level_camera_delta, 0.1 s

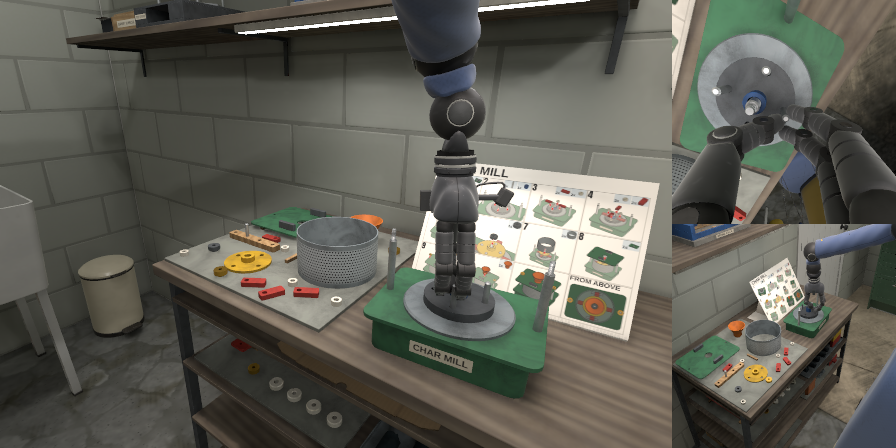R 186 299 530, 5 99 -11, -18 -10 -98, 0, tips 0 -11 176, 15 12 178, -15 4 176. Base. Camera 433, 0 35 94, 100 -1 0

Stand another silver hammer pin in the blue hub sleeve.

R499504500t500506497i500490496m500499499 B500500500
